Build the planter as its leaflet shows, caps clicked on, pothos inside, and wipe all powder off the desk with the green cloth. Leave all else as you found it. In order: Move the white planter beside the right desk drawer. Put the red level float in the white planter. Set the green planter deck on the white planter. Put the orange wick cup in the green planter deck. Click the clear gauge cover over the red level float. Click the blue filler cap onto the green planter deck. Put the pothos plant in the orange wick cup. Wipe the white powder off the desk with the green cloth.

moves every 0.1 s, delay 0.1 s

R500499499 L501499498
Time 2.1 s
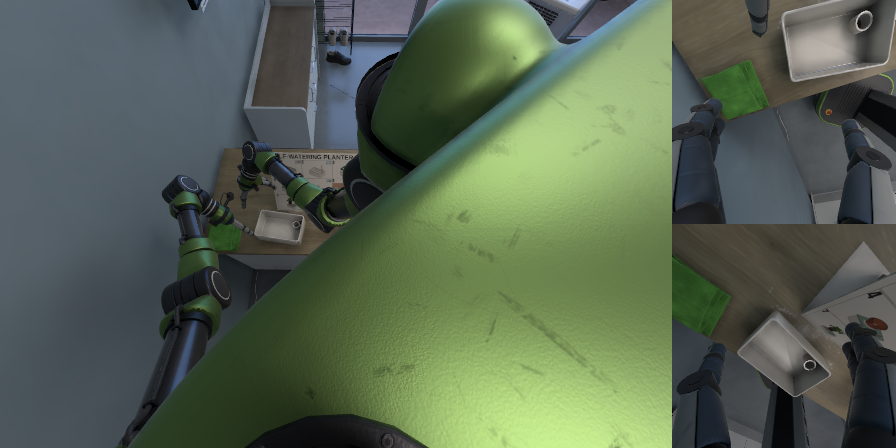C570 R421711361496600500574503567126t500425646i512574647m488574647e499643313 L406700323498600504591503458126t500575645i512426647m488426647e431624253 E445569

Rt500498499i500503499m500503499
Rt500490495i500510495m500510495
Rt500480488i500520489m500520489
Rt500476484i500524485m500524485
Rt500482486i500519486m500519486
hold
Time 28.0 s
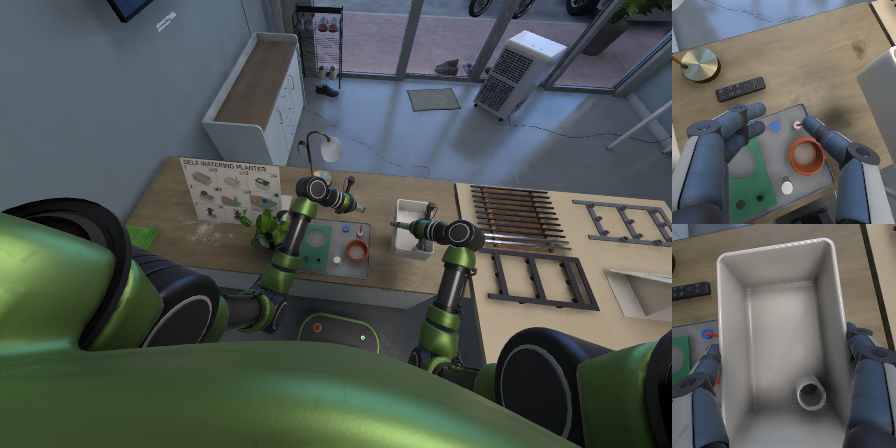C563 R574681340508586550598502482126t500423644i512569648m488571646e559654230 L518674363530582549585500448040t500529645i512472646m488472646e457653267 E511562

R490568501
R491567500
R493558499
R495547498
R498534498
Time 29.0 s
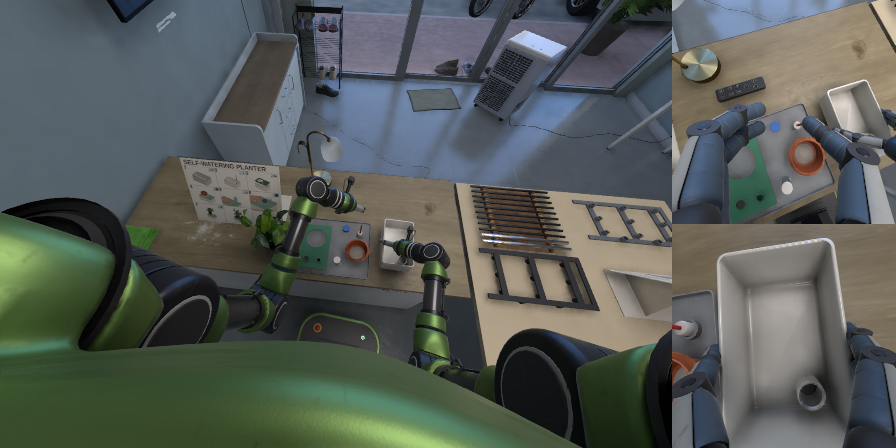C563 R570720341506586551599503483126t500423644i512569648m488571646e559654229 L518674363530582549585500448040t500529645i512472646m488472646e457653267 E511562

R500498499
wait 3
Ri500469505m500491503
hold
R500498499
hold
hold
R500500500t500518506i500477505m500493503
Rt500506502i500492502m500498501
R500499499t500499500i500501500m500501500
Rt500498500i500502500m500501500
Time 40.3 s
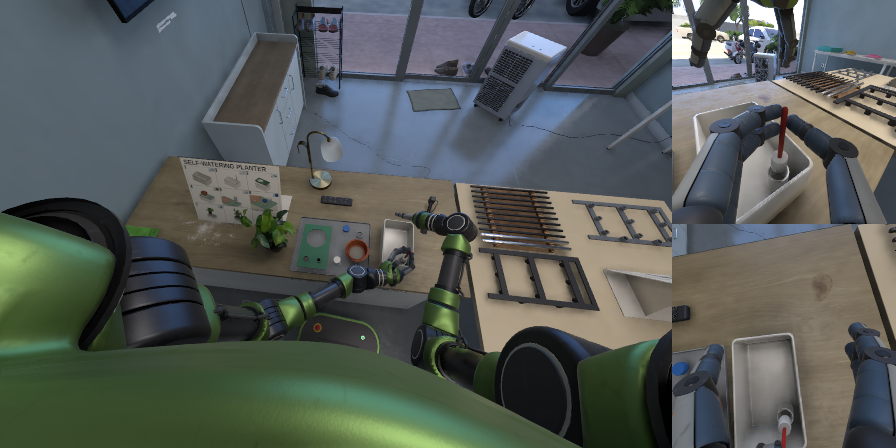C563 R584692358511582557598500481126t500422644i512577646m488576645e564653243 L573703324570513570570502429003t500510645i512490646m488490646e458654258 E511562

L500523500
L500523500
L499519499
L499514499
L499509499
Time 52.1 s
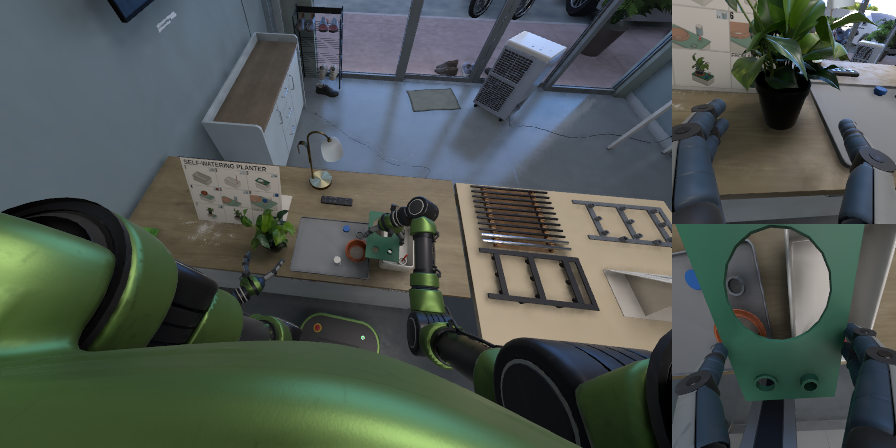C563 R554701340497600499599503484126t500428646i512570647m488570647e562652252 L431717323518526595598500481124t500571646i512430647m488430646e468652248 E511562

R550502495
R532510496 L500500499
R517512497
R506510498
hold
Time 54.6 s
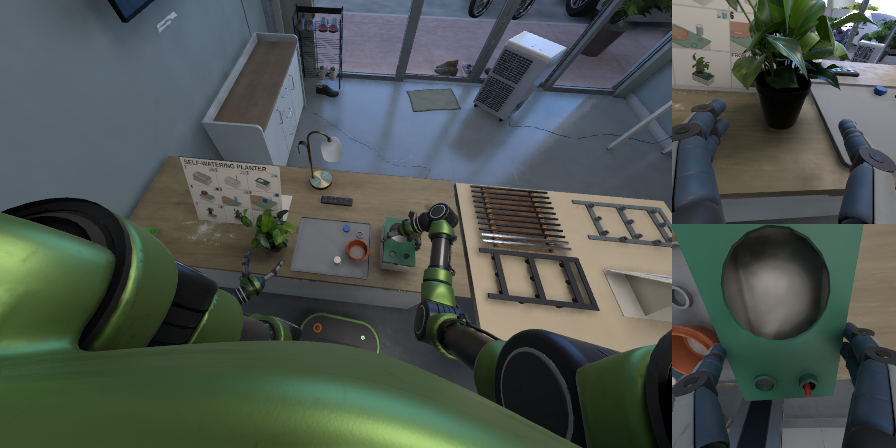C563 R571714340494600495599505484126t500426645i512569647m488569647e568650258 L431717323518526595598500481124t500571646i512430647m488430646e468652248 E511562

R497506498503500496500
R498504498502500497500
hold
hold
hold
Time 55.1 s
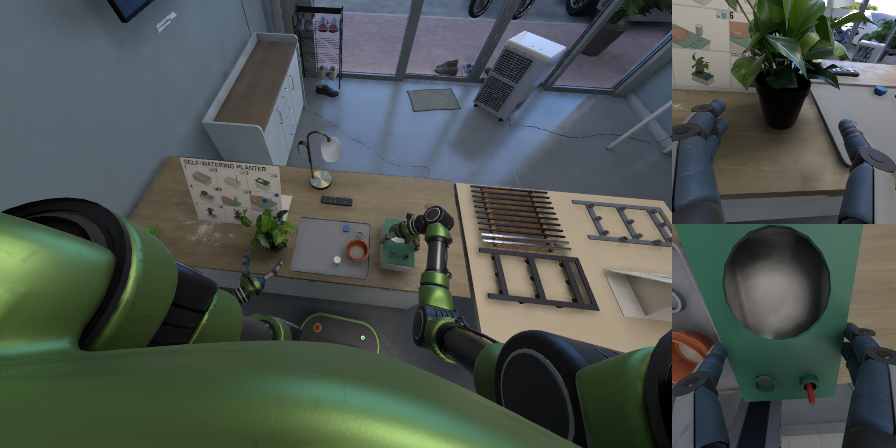C563 R570716340499600498599501484126t500427645i512569647m488570647e566651255 L431717323518526595598500481124t500571646i512430647m488430646e468652248 E511562

Rt500513504i500488503m500491502
Rt500504501i500496501m500497501
Rt500499500i500501500m500501500
Rt500498500i500502500m500502500
Rt500497500i500503500m500503500
Rt500497499i500504500m500504499
Rt500494496i500508496m500508496
Rt500495497i500507496
hold
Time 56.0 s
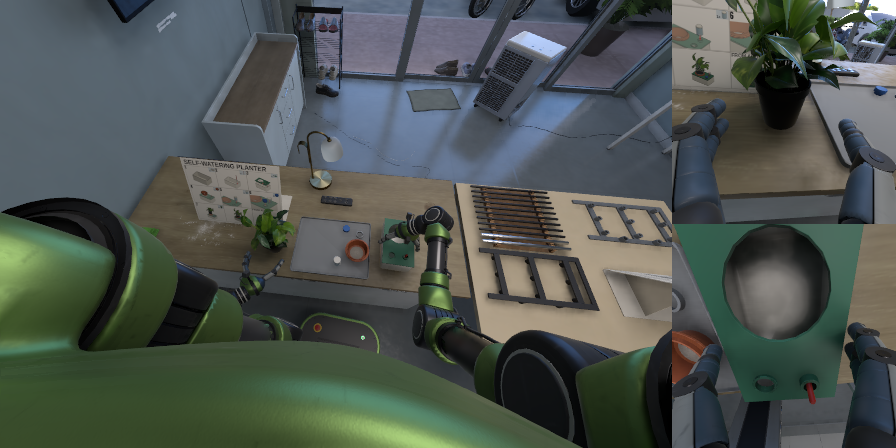C563 R570717340499600498599501484126t500420643i512577645m488577645e566651255 L431717323518526595598500481124t500571646i512430647m488430646e468652248 E511562

hold
R500498499
R500491499
R500485499
R499486499
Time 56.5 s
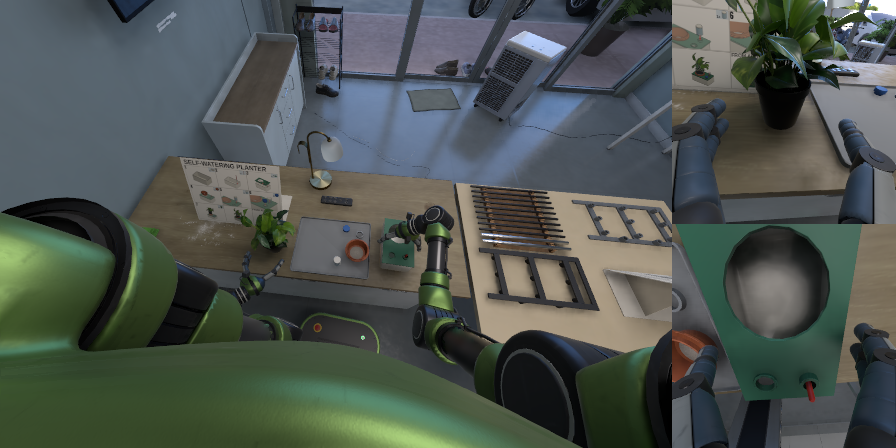C563 R570715340499600498599501484126t500418641i512581643m488580643e566651255 L431717323518526595598500481124t500571646i512430647m488430646e468652248 E511562

hold
R499496499
hold
hold
hold
R500490500t500509504i500493504m500492504
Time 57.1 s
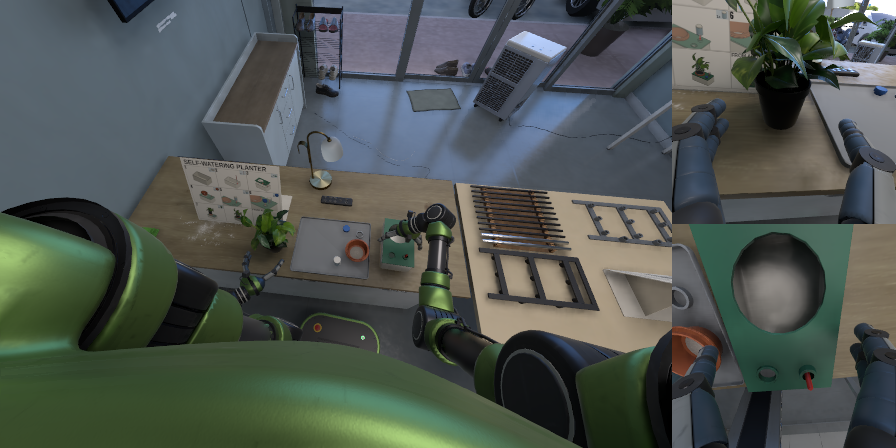C563 R570713340499600498599501484126t500418641i512581643m488580643e566651254 L431717323518526595598500481124t500571646i512430647m488430646e468652248 E511562

R497481500t500512504i500489504m500489504
R483476500499502500500t500506502i500501500m500499500
R466479499498503500500t500507503i500493503m500493502
R450490497498505501500t500503501i500495501m500496501
R440501495498506501500t500507502i500491503m500493503
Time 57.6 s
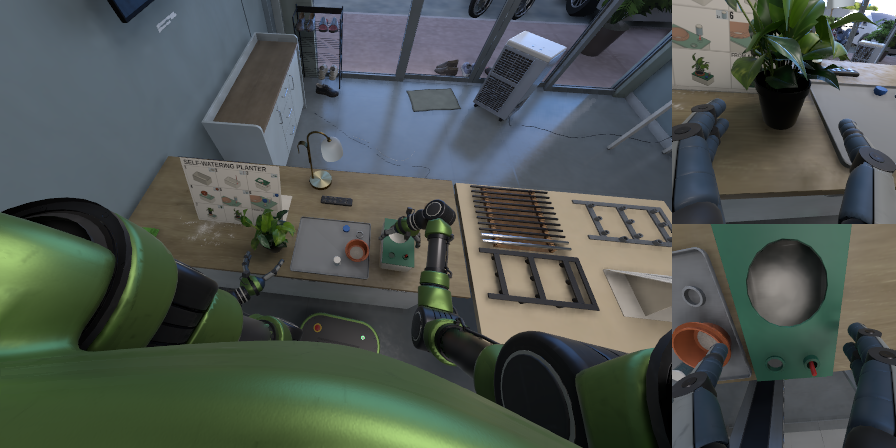C563 R566707340499600498599500483126t500428645i512576645m488574646e565651254 L431717323518526595598500481124t500571646i512430647m488430646e468652248 E511562

R435507494499506501500t500512503i500490503m500491503
R433508493500507500500t500498499i500501499m500501499
R432504493502506499500t500501500i500498500m500498500
R435502493504506499500t500494497i500504498m500504498
R448506494504504499500
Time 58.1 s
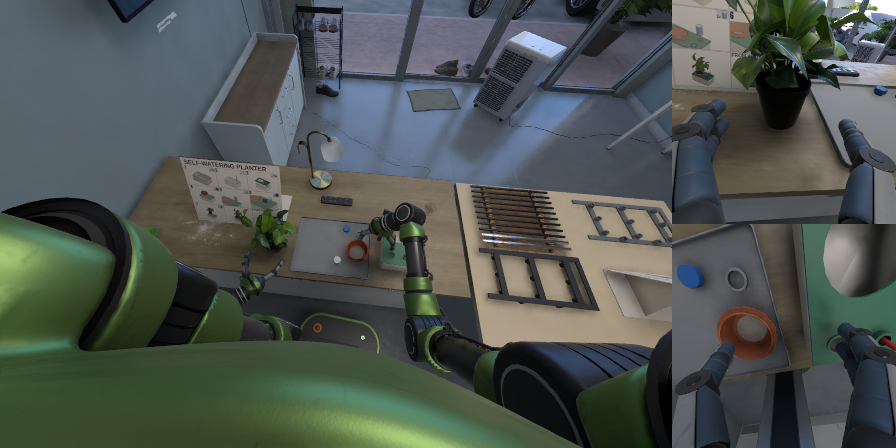C563 R544708338499600496597500476115t500434647i512566648m488566648e560652250 L431717323518526595598500481124t500571646i512430647m488430646e468652248 E511562

R464514495504503500500t500496499
R481517497
R492516498
hold
hold
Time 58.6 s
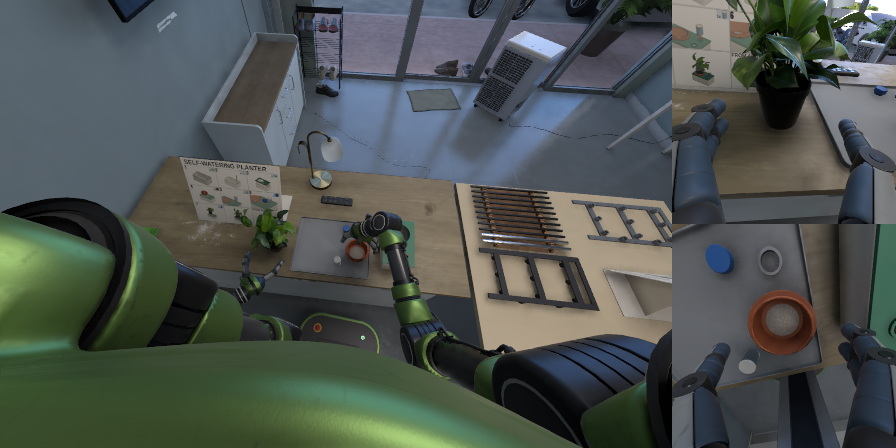C563 R527712337500600500596500471122t500430646i512569647m488569647e558653247 L431717323518526595598500481124t500571646i512430647m488430646e468652248 E511562

R500501499
hold
hold
R500507500t500504500i500496500m500496500
R500515500i500495500m500495500
R499522500t500504500i500495500m500495500
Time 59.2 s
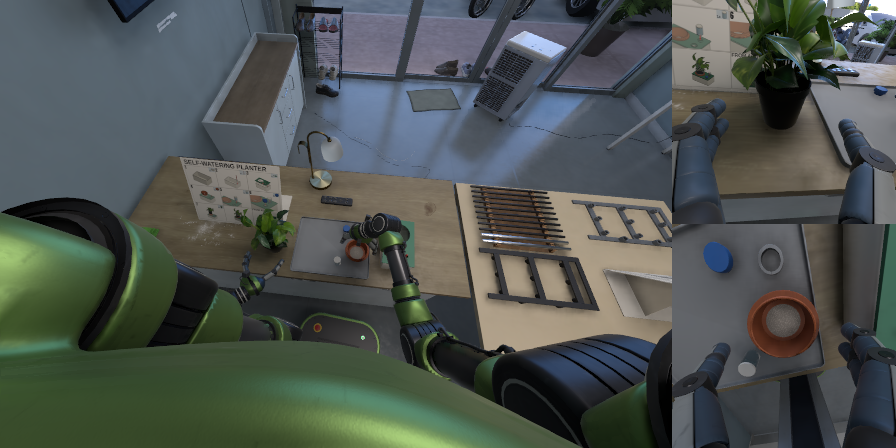C563 R527714337500600500596500471120t500431646i512568647m488568647e558653247 L431717323518526595598500481124t500571646i512430647m488430646e468652248 E511562

R500524500t500504500i500495500m500495500
R500521499500500500500t500504500i500496500m500496500
R500516499t500504500
R500510499t500504501i500497501m500497501
Rt500501500i500499500m500499500
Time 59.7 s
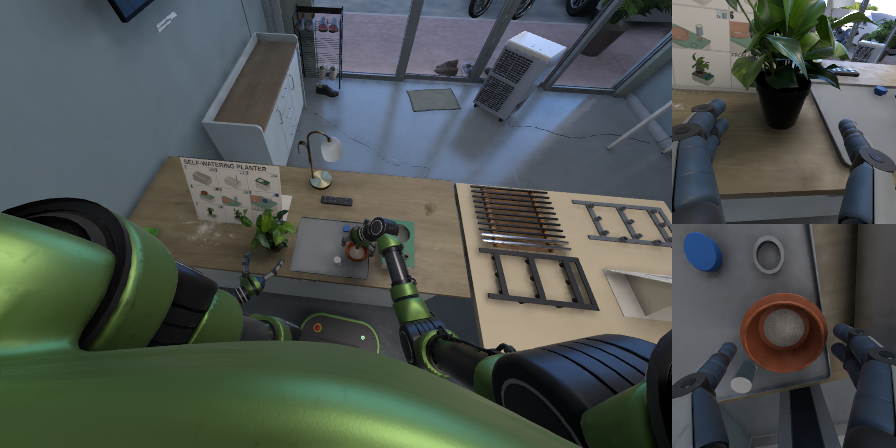C563 R527722337500600500596500471106t500438646i512561647m488561647e558653248 L431717323518526595598500481124t500571646i512430647m488430646e468652248 E511562

Rt500504501i500496501m500496501
Rt500510501i500492501m500492501
Rt500498499i500501499m500501499
Rt500496499
Rt500499500i500500499m500500499
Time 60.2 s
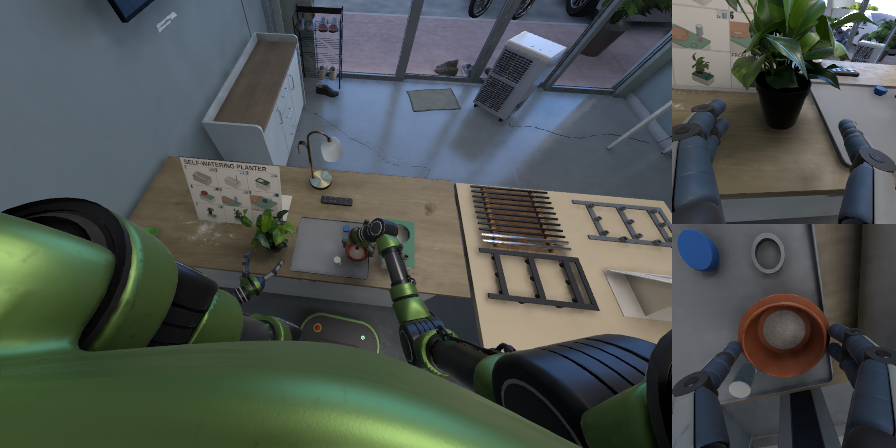C563 R527724337500600500596500471096t500443647i512556648m488556647e558653248 L431717323518526595598500481124t500571646i512430647m488430646e468652248 E511562

Rt500506501i500495501m500495501
Rt500508501i500494501m500494501
Rt500502499i500495500m500495500
Rt500498499i500499500m500499500
Rt500502500i500497500m500497500
R500497499t500505500i500495500m500495500
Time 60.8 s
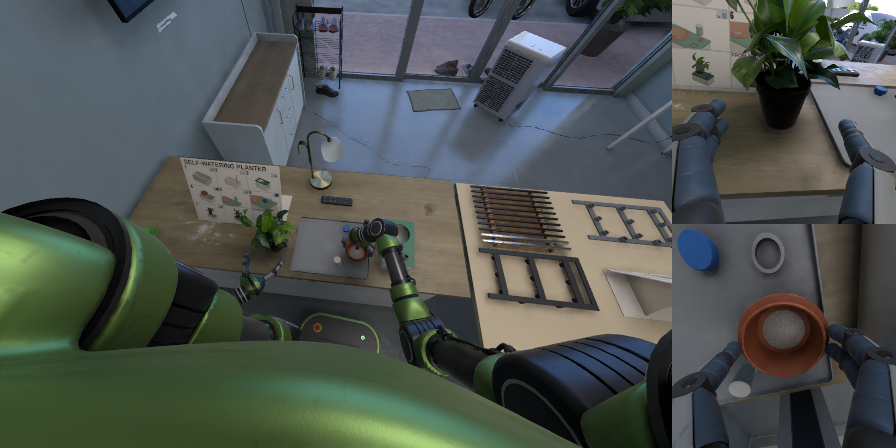C563 R527724337500600500596500471095t500443646i512554647m488554647e558653248 L431717323518526595598500481124t500571646i512430647m488430646e468652248 E511562

R500491499
R500485499t500506500i500495500m500495500
R500481499t500507500i500494500m500494500
R500482499t500508500i500493500m500493500
R501485499t500509500i500491500m500492500
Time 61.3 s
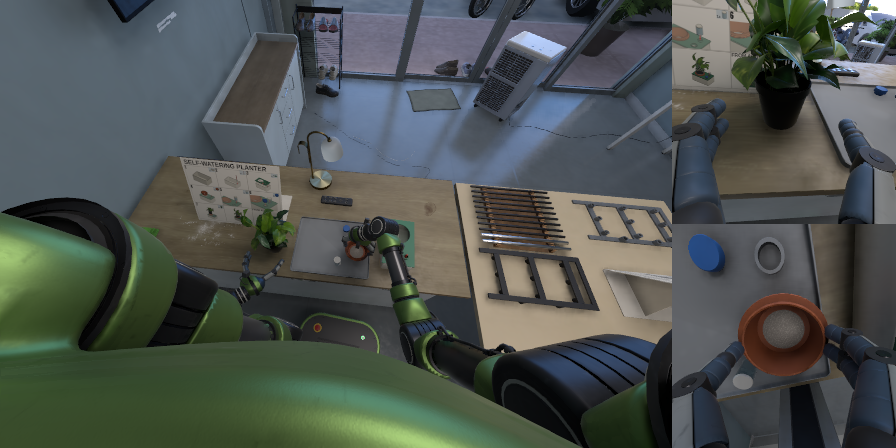C563 R527720337500600500596500471087t500447646i512551647m488551647e558653247 L431717323518526595598500481124t500571646i512430647m488430646e468652248 E511562

R501489499t500509500m500491500
hold
hold
hold
hold
R502490501500501500500
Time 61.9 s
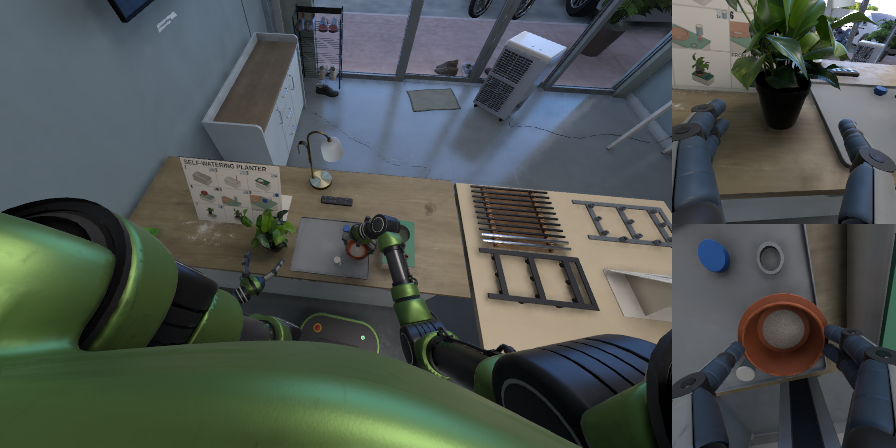C563 R527716337500600500596500471086t500447645i512551646m488550646e558653247 L431717323518526595598500481124t500571646i512430647m488430646e468652248 E511562

R506481503499503500500
R517470507498509501500
R528465511497515501500
R539463515497520501500
R545464516497523501500
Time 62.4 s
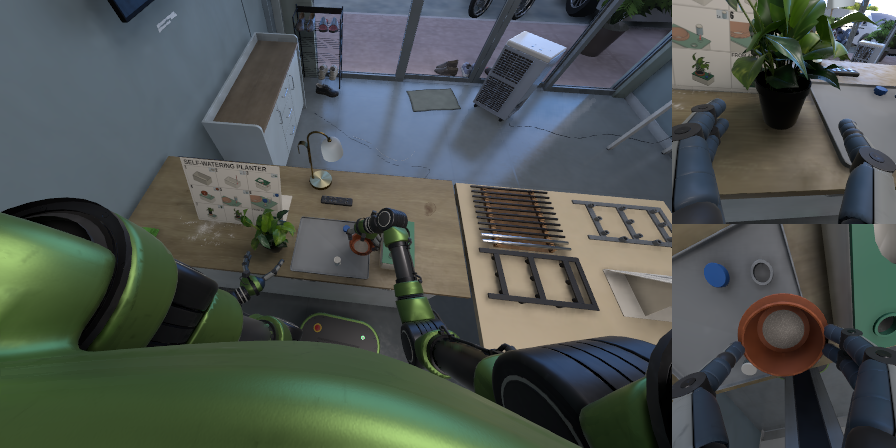C563 R532708340499600498592500461086t500447645i512551646m488550646e559653248 L431717323518526595598500481124t500571646i512430647m488430646e468652248 E511562

R550470517498523500500
R553477517499524500500
R556483517500523499500
R558488517501524499500
R558491516502523499500
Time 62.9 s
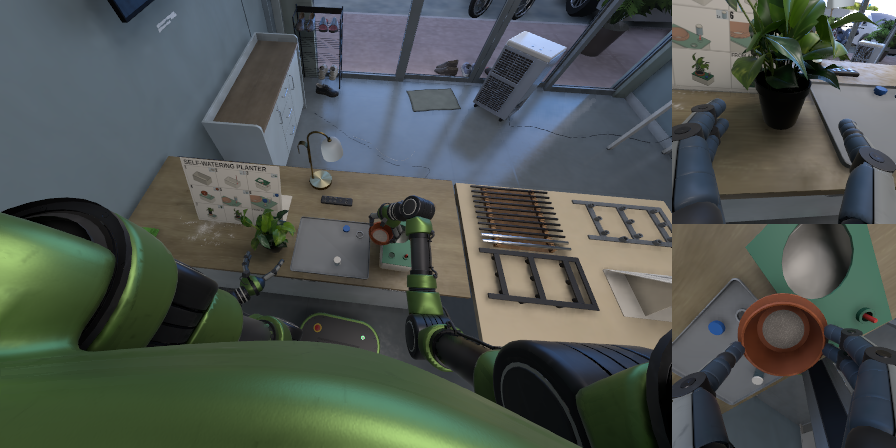C563 R550698346497600496577500437086t500447645i512550646m488550646e561652251 L431717323518526595598500481124t500571646i512430647m488430646e468652248 E511562

R556495515502522499500
R546503511502518499500
R534511507501513499500
R519516502501508499500
R509515500
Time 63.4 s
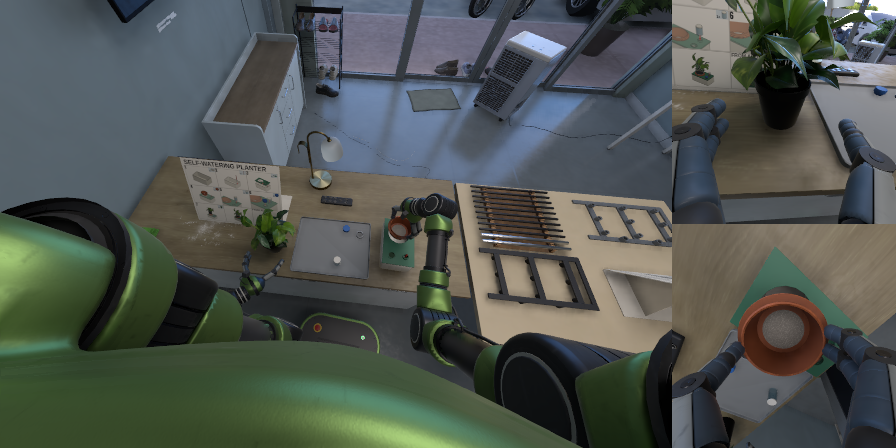C563 R571698352497600499556501417086t500447645i512550646m488550646e565651254 L431717323518526595598500481124t500571646i512430647m488430646e468652248 E511562

R503510499
hold
hold
hold
hold
R500505500500500499500
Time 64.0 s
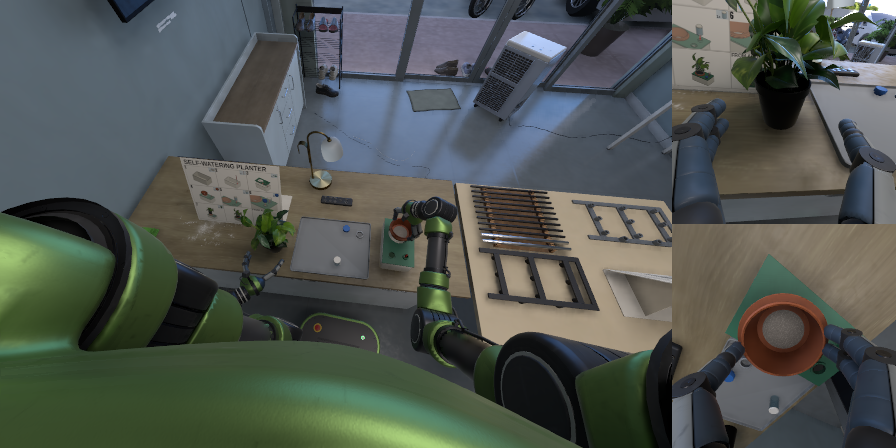C563 R572702352498600500554501416086t500447645i512550646m488550646e565652253 L431717323518526595598500481124t500571646i512430647m488430646e468652248 E511562

R500512501
R500518501
R500522501500500499500
R500521500
R500519499
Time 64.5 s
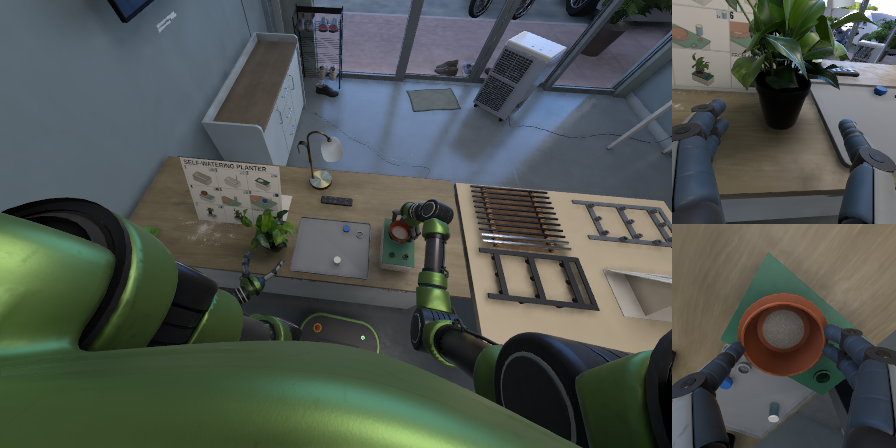C563 R572707353499600499554500416086t500447645i512550646m488550646e565651254 L431717323518526595598500481124t500571646i512430647m488430646e468652248 E511562

R499515499
R499512499
hold
R500503499
hold
